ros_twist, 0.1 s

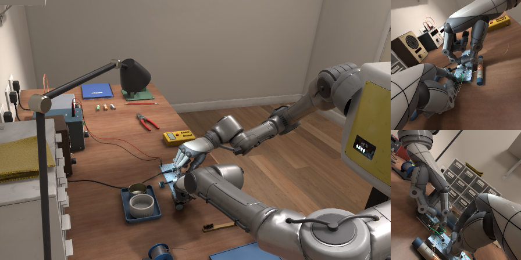R 513 -355 40, 50 8 -86, 83 25 50, 0, tips 19 45 122, 20 56 123, 7 48 72, -11 45 63. L 516 -260 4, -6 -20 -98, -50 85 -14, 0, tips 27 -85 102, 31 -120 131, 6 -43 69, -11 -40 63. Camera 831 473 652, -36 -82 -44, -93 37 7

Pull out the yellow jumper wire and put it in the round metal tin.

right_twist: {linear: {x: -0.002, y: 0.000, z: 0.031}, angular: {x: 0.03, y: -0.09, z: -0.01}}
right_gripper: {position: 0.000}
right_thumb: {thumb_x: 0.000, thumb_y: 0.000, thumb_z: 0.000}
right_index: {index_x: -0.002, index_y: 0.010, index_z: 0.004}
right_middle: {middle_x: 0.000, middle_y: 0.000, middle_z: 0.000}
right_ring: {ring_x: 0.000, ring_y: 0.000, ring_z: 0.000}
left_twist: {linear: {x: 0.000, y: 0.000, z: 0.000}, angular: {x: 0.00, y: 0.00, z: 0.00}}
left_gripper: {position: 0.000}
left_thumb: {thumb_x: 0.000, thumb_y: 0.000, thumb_z: 0.000}
left_index: {index_x: 0.000, index_y: 0.000, index_z: 0.000}
left_middle: {middle_x: 0.000, middle_y: 0.000, middle_z: 0.000}
left_ring: {ring_x: 0.000, ring_y: 0.000, ring_z: 0.000}
